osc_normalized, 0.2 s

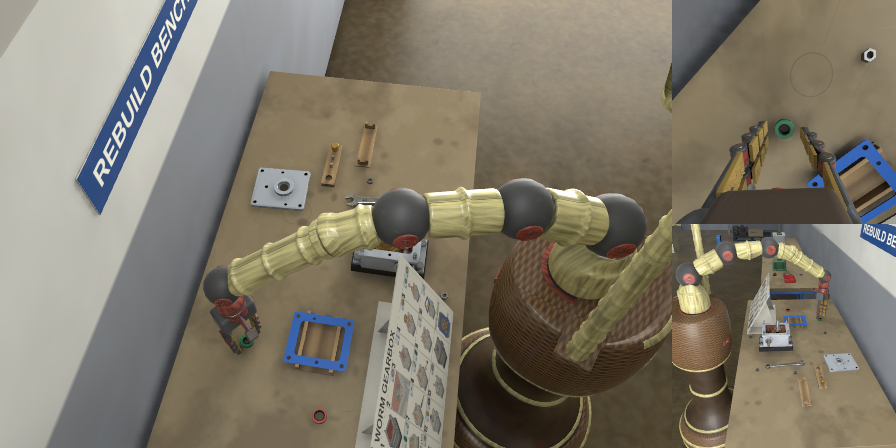R 656 504 40, -1 0 -100, -30 -96 0, 52. Base. Camera 112 830 1465, 32 -43 -85, -84 -55 -4

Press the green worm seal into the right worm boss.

[0.008, -0.003, -0.078, -0.005, -0.005, 0.001, 0.30, 0.000, 0.000, 0.000]
